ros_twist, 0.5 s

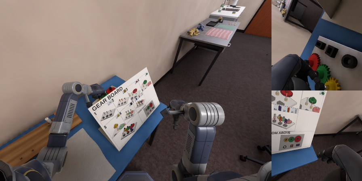R 387 -182 1010, 0 0 -100, 100 0 0, 96, tips 15 -12 123, 21 106 124, 4 106 125, -13 107 122, -28 104 102. L 590 260 921, 27 23 -93, -64 77 1, 6, tips 15 -32 124, 15 -62 125, 7 -44 66, -10 -41 59, -21 -40 54. Base. Head 0 46. Camera 114 1 1478, 70 0 -72, 0 -100 0

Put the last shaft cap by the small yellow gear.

right_twist: {linear: {x: 0.000, y: 0.000, z: 0.000}, angular: {x: 0.00, y: 0.00, z: 0.00}}
right_gripper: {position: 0.096}
right_thumb: {thumb_x: 0.000, thumb_y: 0.000, thumb_z: 0.000}
right_index: {index_x: 0.000, index_y: 0.000, index_z: 0.000}
right_middle: {middle_x: 0.000, middle_y: 0.000, middle_z: 0.000}
right_ring: {ring_x: 0.000, ring_y: 0.000, ring_z: 0.000}
right_little: {little_x: 0.000, little_y: 0.000, little_z: 0.000}
left_twist: {linear: {x: -0.002, y: 0.000, z: -0.005}, angular: {x: 0.00, y: -0.02, z: 0.02}}
left_gripper: {position: 0.000}
left_thumb: {thumb_x: 0.000, thumb_y: 0.000, thumb_z: 0.000}
left_index: {index_x: 0.000, index_y: 0.000, index_z: 0.000}
left_middle: {middle_x: 0.000, middle_y: 0.000, middle_z: 0.002}
left_ring: {ring_x: 0.000, ring_y: 0.000, ring_z: 0.000}
left_little: {little_x: 0.000, little_y: 0.000, little_z: 0.000}
cmd_vel: {linear: {x: 0.000, y: 0.000}, angular: {z: 0.000}}
head: {pan: 0.00, tilt: 0.00}
